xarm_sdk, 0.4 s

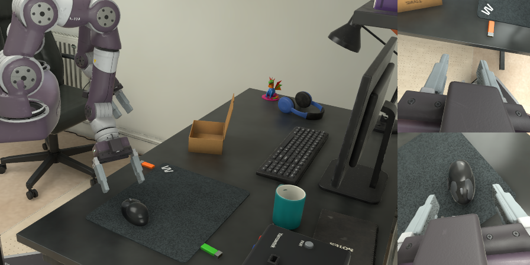R 299 -288 77, 20 -71 -68, -96 -28 0, 94. L 353 101 125, 49 -52 -71, -74 -68 -1, 50. Camera 167 -1337 718, 28 86 -42, 96 -28 5
right.set_servo_cartesian([299.1, -288.2, 76.8, 179.6, -47.3, -73.3])
right.set_gripper_position(850)
left.set_servo_cartesian([352.9, 101.5, 125.4, -179.0, -45.1, -48.1])
left.set_gripper_position(455)

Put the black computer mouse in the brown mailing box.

right.set_servo_cartesian([304.6, -300.3, 69.7, 179.6, -47.3, -73.3])
left.set_servo_cartesian([353.0, 101.6, 125.5, -178.9, -45.1, -48.2])
